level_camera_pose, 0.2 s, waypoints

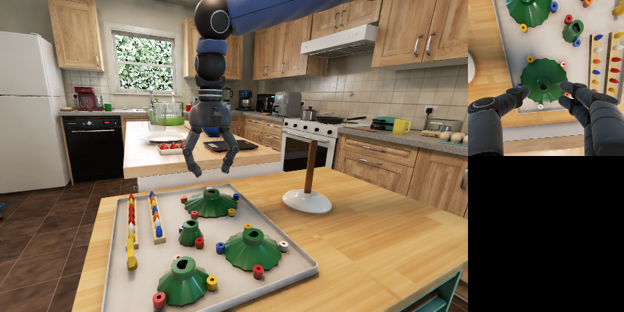R -60 189 574, 0 100 -1, -97 0 -26, 55, tips 0 -43 177, 15 35 178, -15 35 178. Base. Camera 318, 1 26 97, 100 -3 0
R485547393500600499403500474055t500500500i500500500m500500500 B500500500

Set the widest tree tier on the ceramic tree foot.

R486550397500600500403500476035t500516496i500486497m500486497
